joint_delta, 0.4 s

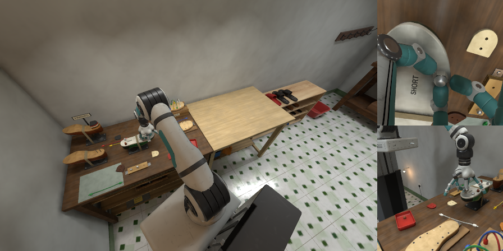R joints 8 60 79 1 41 -128, 678 -82 115, 0 1 -100, -49 87 1, 20, tips 0 -20 132, 101 -33 138, 11 16 132, -9 13 130, -101 -33 138. Torso joints 834. Base. Camera 1 132 978, 49 -45 -75, -68 -74 0

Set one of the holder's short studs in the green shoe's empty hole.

R498448523496529505505t500500500i504499498m500500500r496505504l496499497 B500500500
